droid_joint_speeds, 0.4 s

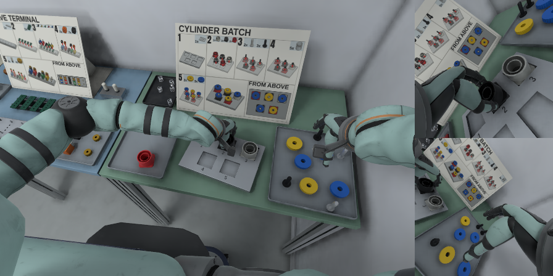R joints 2 147 -28 132 66 -6 76, 369 -398 203, 0 0 -100, 100 0 0, 81, tips 13 -10 103, 20 89 104, 5 90 105. L joints 87 6 -87 76 65 -74 99, 467 -172 48, 0 0 -100, -92 40 -1, 41, tips 13 -11 105, 20 -64 106, 4 -65 106. Torso joints 282. Base. Camera 74 -198 661, 54 12 -83, 11 -99 -8

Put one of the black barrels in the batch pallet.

[0.00, 0.00, 0.00, 0.00, 0.00, 0.00, 0.00, 0.00, 0.000, 0.000, 0.000, 0.000, 0.000, 0.000, 0.000, 0.000, 0.000, -0.03, -0.02, -0.02, -0.04, -0.04, 0.04, -0.02, 0.68, 0.004, -0.001, 0.000, 0.000, 0.000, 0.000, 0.000, 0.000, 0.000, 0.000, 0.000, 0.000, 0.000]
